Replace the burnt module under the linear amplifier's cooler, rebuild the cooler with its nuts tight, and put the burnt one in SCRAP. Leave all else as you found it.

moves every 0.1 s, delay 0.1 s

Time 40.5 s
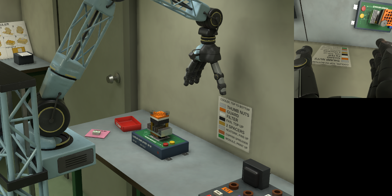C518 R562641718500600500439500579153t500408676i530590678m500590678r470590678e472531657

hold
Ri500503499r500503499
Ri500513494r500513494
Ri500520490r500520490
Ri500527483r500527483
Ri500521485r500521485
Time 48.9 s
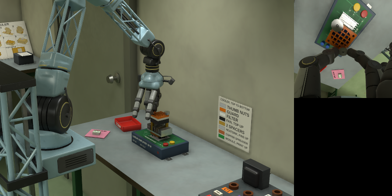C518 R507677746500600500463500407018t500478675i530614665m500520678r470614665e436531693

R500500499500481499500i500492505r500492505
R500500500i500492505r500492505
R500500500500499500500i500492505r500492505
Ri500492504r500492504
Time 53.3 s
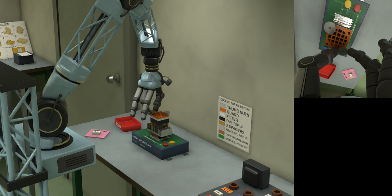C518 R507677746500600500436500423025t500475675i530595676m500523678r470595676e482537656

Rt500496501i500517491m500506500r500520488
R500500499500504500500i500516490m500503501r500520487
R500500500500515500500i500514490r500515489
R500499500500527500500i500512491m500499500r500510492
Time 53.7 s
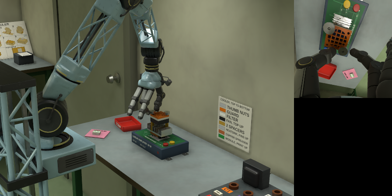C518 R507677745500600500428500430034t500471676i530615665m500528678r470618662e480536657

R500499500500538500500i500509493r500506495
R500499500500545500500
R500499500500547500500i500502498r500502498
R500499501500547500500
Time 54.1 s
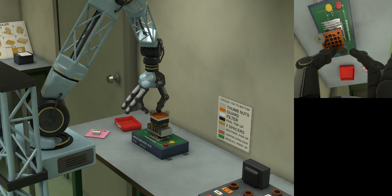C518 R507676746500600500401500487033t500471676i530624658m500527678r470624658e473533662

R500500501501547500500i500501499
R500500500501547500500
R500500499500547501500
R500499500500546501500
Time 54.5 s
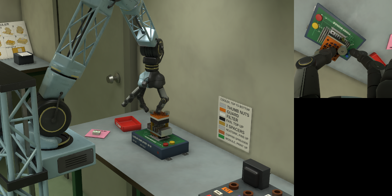C518 R506676746500600500412500548033t500471676i530624657m500527678r470624657e468532665

R500500500500545500500
R500500500500545500500
R500500500500545500500
R501500500500545500500
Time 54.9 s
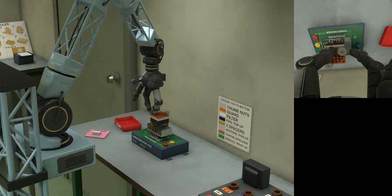C518 R507676746500600500472500596033t500471676i530624657m500527678r470624657e462530671

R500499500500545500500
R500499500500545500500
R500500499500545500500
R500500499500545500500
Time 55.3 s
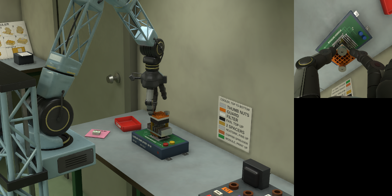C518 R507676746500600500540500592033t500471676i530624657m500527678r470624657e457529675

R500500500500544500500
R500500500500544500500
R500500500500545500500
R500500499500545500500
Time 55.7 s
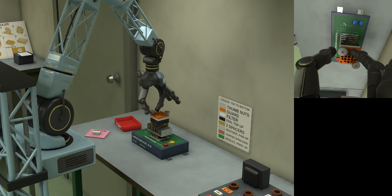C518 R507676746500600500589500546033t500471676i530624657m500527678r470624657e452529678

R500500500500545500500
R500500500500545500500
R500500500500545500500
R500500499500545500500
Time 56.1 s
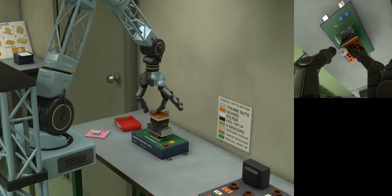C518 R507676746500600500598500478033t500471676i530624657m500527678r470624657e448529682

R500500499500545500500
R499500500500545500500
R499500500500545500500
R500500500500545500500
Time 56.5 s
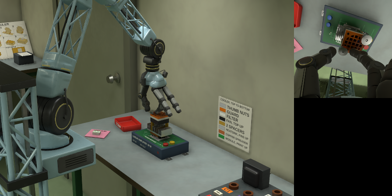C518 R507676746500600500568500427033t500471676i530624657m500527678r470624657e444530685

R500500500500545500500
R500500500500545500500
R499500500500545500500
R500500500500545500500
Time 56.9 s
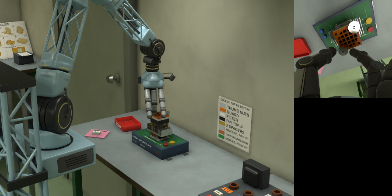C518 R507676746500600500497500400033t500471676i530624657m500527678r470624657e438531690

R500501500500545500500
R500501500500543500500t500503500m500498500
R500501500500536500500t500506500m500495500
R500501499500527500500m500492500
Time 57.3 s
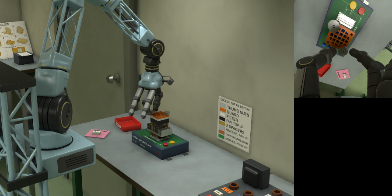C518 R507676746500600500438501421029t500473676i530624657m500525678r470624657e434532695

R500501499500515500500t500506500m500495500
R500500500500502500500t500506500m500495500e496502505
R500500500499487500500t500504498m500494498r500499501e498502503
R500500499499475500500t500511495i500495504m500483493r500496504
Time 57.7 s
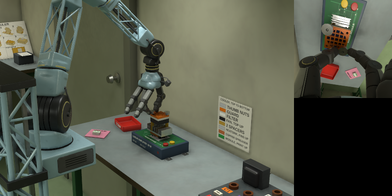C518 R507676746500600500434500425021t500477676i530624657m500521678r470624657e432533696

R500500499500464500500t500517493i500493506m500473488r500493506
R500500499500456500500t500519492i500492506m500472487r500492506
R500499500500453500500i500492506r500492506
R500499500500453500500i500492506r500492506
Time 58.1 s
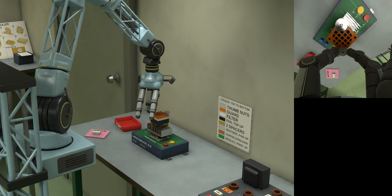C518 R507677745500600500490500400018t500478675i530615664m500519677r470616664e437531692

R500499500500453500500i500492505r500492505
R500499500500453500500i500492505r500492505
R501499500501453500500i500492505r500492505
R501499500501454500500i500492505r500492505
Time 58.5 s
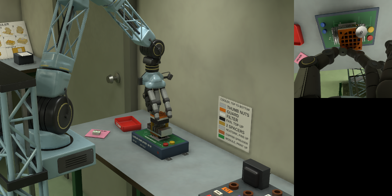C518 R507677745500600500558500419018t500478675i530606671m500519677r470606670e442530687

R500499501500455500500i500492505r500492505
R500499501500456500500i500494503r500492504
R500498501500455500500
R500498501500455500500
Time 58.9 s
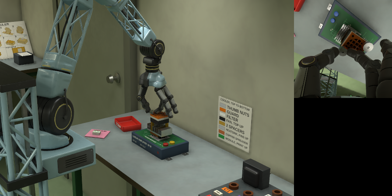C518 R507677745500600500597500474018t500478675i530597675m500519677r470597675e446530683

R500499501500455500500i500498501r500498501
R500499501500455500500
R500499501500455500500
R500499501500456500500
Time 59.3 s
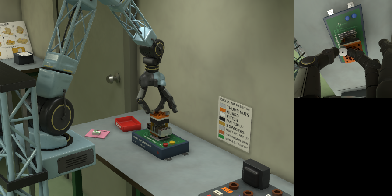C518 R507677745501600500594500533018t500478675i530596676m500519677r470595676e450529681

R500499501500456500500
R499499501500455501500
R499499501500455501500
R499499501500455500500
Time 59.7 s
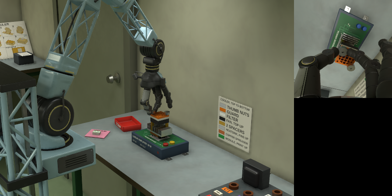C518 R507677745500600500545500589018t500478675i530596676m500519677r470595676e455530676

R499499501500455500500
R499499501500455500500
R499499500500455500500
R499499500500455500500
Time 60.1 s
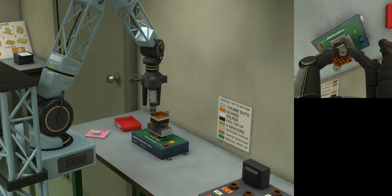C518 R507677746500600500478500597018t500478675i530596676m500519677r470595676e460530672

R499499500500454500500
R499499500500454500500
R499499500500453500500
R499499500499453500500
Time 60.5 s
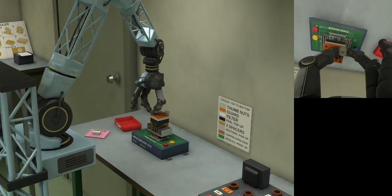C518 R507677746500600500420500560018t500478675i530596676m500519677r470595676e465531668

R499499500499453500500
R499499500500453500500
R499499499500454500500
R499499499500454500500
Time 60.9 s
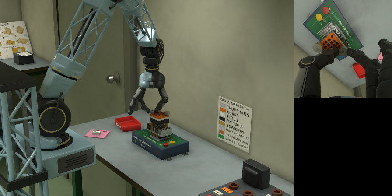C518 R507677745500600500400500492018t500478675i530596676m500519677r470595676e471533664

R500499499500453500500t500512496i500499500m500482493
R500499499500453500500t500503499i500499500m500495499
R500499499500456500500t500499500i500501500m500501500
R500499500500471500500i500501500
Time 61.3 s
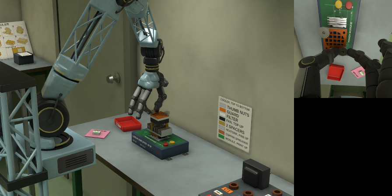C518 R507677745500600500423500436020t500477676i530595676m500520678r470595676e476535660

Rt500500499
Rt500499499m500500499
Rt500497500m500503500
R500500499500500500500t500495500i500512493m500505500r500512494
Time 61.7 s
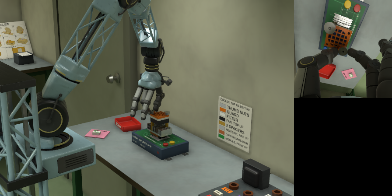C518 R507676745500600500436500424025t500475675i530596676m500522678r470595676e479536658

Ri500520488m500505500r500517491
R500500500500504500500i500520487m500503500r500520487
R500500500500514500500i500516489r500515490
R500499500500526500500i500510492r500513490
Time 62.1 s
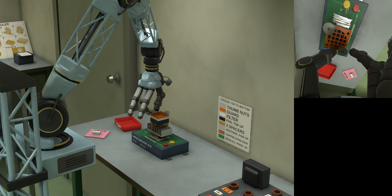C518 R507676745500600500432500427033t500471675i530615665m500527678r470613666e479536658

R499499500500537500500i500506495
R500499500500544500500i500504497r500504496
R500499500500547500500r500503497
R500499501500548500500r500504496
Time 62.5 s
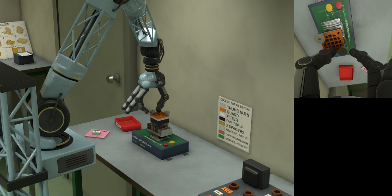C518 R507676745500600500401500485033t500471675i530624657m500527678r470621660e472533663

R500499501500547500500
R500500500500545500500i500502498
R500500500500545500500
R500500500500545500500
